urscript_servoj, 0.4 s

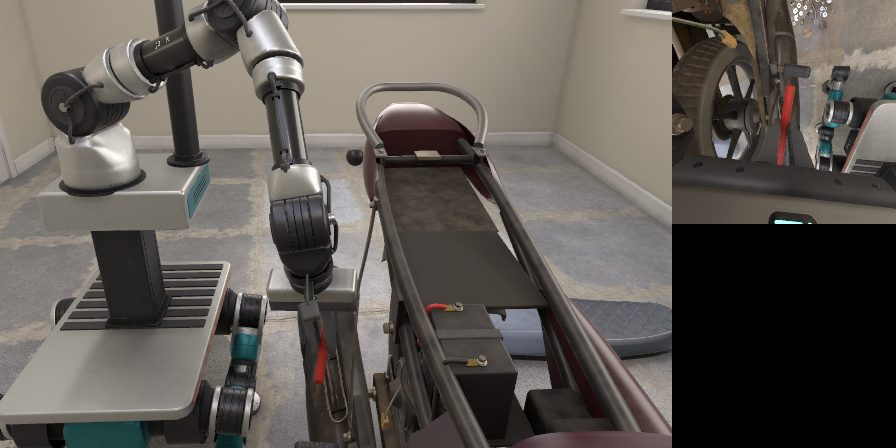R joints -75 61 -39 94 -117 -59 13, 294 423 592, -29 11 -95, -15 -99 -7, 14. Torso joints 11. Camera 988 416 1145, -90 3 -43, 4 100 0
servoj([-1.3169, 1.0729, -0.6736, 1.6489, -2.0335, -1.0380, 0.2214])
rq_move(227)
set_torso([0.011])

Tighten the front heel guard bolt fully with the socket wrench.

servoj([-1.3960, 1.1375, -0.7987, 1.6561, -1.9199, -1.1166, 1.2255])
rq_move(254)
